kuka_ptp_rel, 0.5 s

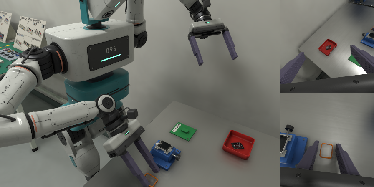R joints 83 51 -100 133 -148 75 86, 489 -155 26, 69 8 -72, 12 -99 0, 48. L joints 168 -16 138 126 -100 -67 58, 458 272 279, 66 -41 -63, -59 -80 -10, 128. Torso joints 318. Base. Camera 726 -462 556, -58 63 -52, 73 68 1

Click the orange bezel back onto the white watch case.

R: PTP_REL {A1 0.99, A2 -0.28, A3 -1.99, A4 -0.27, A5 -0.68, A6 -0.84, A7 1.13}
R: GRIP(38.8)
L: PTP_REL {A1 0.18, A2 -0.14, A3 -0.10, A4 -0.25, A5 -0.29, A6 -0.20, A7 0.49}
SET_torso({t1 -2.4})
